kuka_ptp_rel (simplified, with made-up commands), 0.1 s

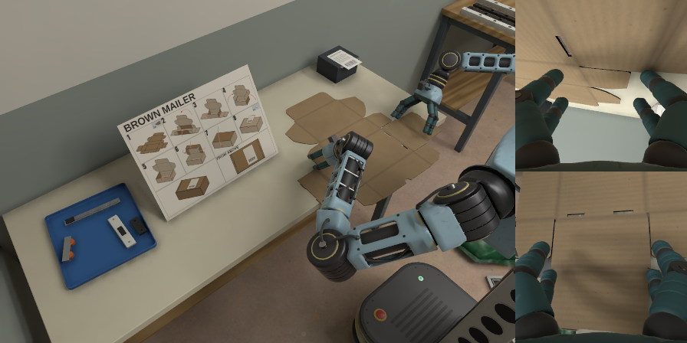R joints 65 66 -77 99 119 -69 24, 443 -196 833, -10 64 -76, 99 0 -13, 110, tips 19 -63 131, 19 63 131, -19 64 131, -19 -64 131. L joints 38 51 -53 123 35 -69 -33, 512 136 834, 60 -23 -76, 15 97 -18, 82, tips 19 50 131, 19 -48 131, -19 -48 131, -19 48 131. Torso joints 613. Base. Camera -35 801 1720, 53 -38 -75, -60 -80 -2

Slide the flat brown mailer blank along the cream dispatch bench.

R: PTP_REL {A1 0.01, A2 -0.04, A3 0.00, A4 -0.05, A5 0.00, A6 -0.02, A7 0.00}
R: GRIP(110.4)
R: SET_middle({middle_x 0.0, middle_y -1.0, middle_z 0.1})
L: GRIP(79.7)
